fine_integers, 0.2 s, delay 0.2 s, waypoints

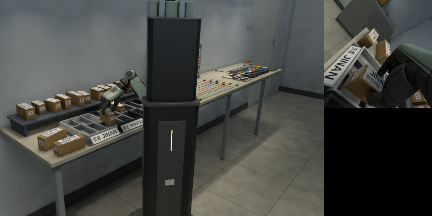R 284 313 43, 14 31 -94, -66 74 14, 25, tips 20 25 148, 20 85 150, 8 54 76, -14 51 68. Base. Camera -1389 237 666, 93 -14 -34, -14 -99 3
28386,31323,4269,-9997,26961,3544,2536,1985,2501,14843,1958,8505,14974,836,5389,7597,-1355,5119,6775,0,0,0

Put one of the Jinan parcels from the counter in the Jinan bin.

28573,31432,2839,-9852,27021,3546,1065,2045,3544,14722,2056,7525,14783,837,5287,7715,-1352,5123,6768,12,0,-6
